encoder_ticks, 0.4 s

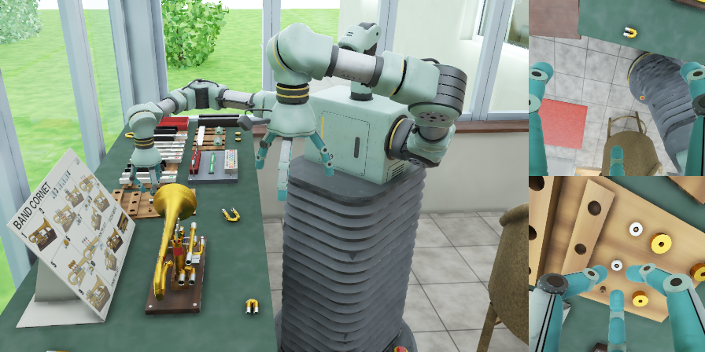R joints 99 78 -102 94 -121 104 27, 424 -520 64, 0 0 -100, -73 69 0, 26, tips 0 -21 147, 18 10 146, -19 11 147. L joints 129 24 -104 72 -104 130 -89, 516 152 361, 0 0 -100, 0 -100 0, 142, tips 0 82 147, 71 -41 147, -71 -41 147. Torso joints 263. Base. Camera 1134 663 735, -66 -62 -43, -69 73 0
3176,2934,884,3122,670,3236,2352,26,0,-21,147,18,10,146,-19,11,147,3513,2315,867,2868,866,3523,1040,142,0,82,147,71,-41,147,-71,-41,147,263,0,0,2048

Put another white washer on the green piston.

3150,2934,884,3120,679,3201,2368,26,0,-21,147,18,10,147,-19,11,147,3513,2315,867,2868,866,3523,1040,142,0,82,147,71,-41,147,-71,-41,147,263,0,0,2048
